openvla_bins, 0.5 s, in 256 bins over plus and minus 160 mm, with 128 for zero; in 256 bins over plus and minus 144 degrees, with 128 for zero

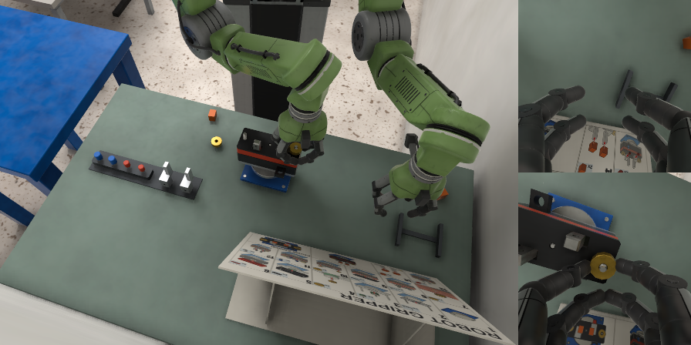R 84 -41 793, 0 48 87, 100 -4 2, 23, tips 17 -20 147, 18 18 146, -18 6 142, -18 -6 142. L 287 67 752, 0 48 88, 100 4 -2, 42, tips 18 29 146, 18 -29 147, -18 -29 146, -18 29 146. Base. Camera 1603, -1 -48 -88

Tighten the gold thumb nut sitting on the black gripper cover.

124 127 128 128 135 140 16 128 122 130 128 136 132 128 131 129 128 125 130 128 128 128 128 128 128 85 128 128 128 128 128 128 128 128 128 128 128 128 128 128 128
